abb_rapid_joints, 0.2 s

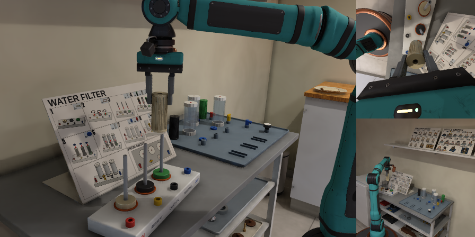R joints -34 -7 93 -1 95 92, 488 281 282, 0 -1 -100, 85 52 -1, 41. Camera 10 891 461, 54 -79 -28, -82 -57 4
MoveAbsJ [-33.6,-7.5,92.6,-0.5,95.1,92.0], vmax, fine, tool0;
g_MoveTo 41.5;

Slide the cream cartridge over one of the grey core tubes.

MoveAbsJ [-40.1,-2.8,87.5,-0.1,95.4,96.0], vmax, fine, tool0;
g_MoveTo 36.3;
